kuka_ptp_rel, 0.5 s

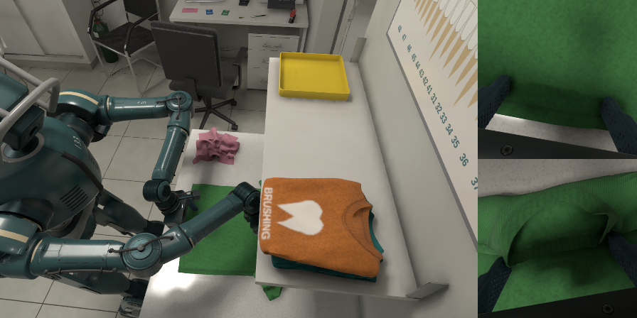R joints 84 -1 -90 42 -109 69 -137, 664 -9 929, 36 3 -93, 7 -100 0, 108. L joints 90 13 -101 111 -114 84 -80, 408 -13 927, 35 1 -94, -1 -100 -1, 100. Torso joints 405. Base. Camera 593 -430 1813, -4 62 -78, 100 6 0

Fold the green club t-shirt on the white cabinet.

R: PTP_REL {A1 0.04, A2 -0.65, A3 0.12, A4 -1.35, A5 0.19, A6 -0.12, A7 -0.74}
L: PTP_REL {A1 -0.18, A2 -0.76, A3 -0.27, A4 5.79, A5 -0.64, A6 2.48, A7 6.11}
